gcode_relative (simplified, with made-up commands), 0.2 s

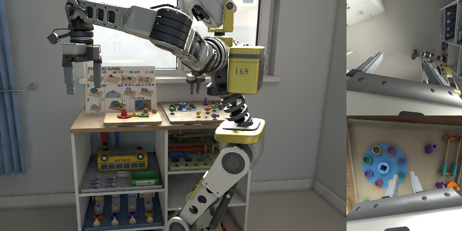R 339 -645 869, 12 -24 -96, -70 -70 9, 30. L 309 466 1061, 0 0 -100, 0 -100 0, 110. Base. Camera -246 1175 1197, 36 -90 -24, -93 -37 1

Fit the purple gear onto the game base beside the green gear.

T1 G91 G1 X-20.4 Y-46.3 Z-0.3 A-0.4 B-3.2 C-8.1 S29.6
